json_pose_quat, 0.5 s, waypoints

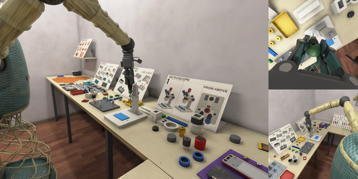R 802 -279 215, 3 -10 -99, -54 -84 7, 30. Base. Camera 461 -1110 393, 40 88 -25, 91 -41 2
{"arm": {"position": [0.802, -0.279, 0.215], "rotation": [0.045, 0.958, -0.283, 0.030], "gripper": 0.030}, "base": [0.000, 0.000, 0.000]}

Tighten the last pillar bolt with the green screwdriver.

{"arm": {"position": [0.803, -0.282, 0.209], "gripper": 0.018}}
